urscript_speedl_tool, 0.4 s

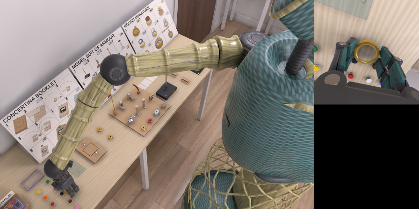R -420 1288 469, -1 100 0, 82 1 -57, 55. Camera 1324, 0 80 60, 100 0 0

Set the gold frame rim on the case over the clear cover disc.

speedl(in_tool([0.102, 0.001, -0.216, -0.01, 0.00, -0.09]), a=5)
rq_move(143)
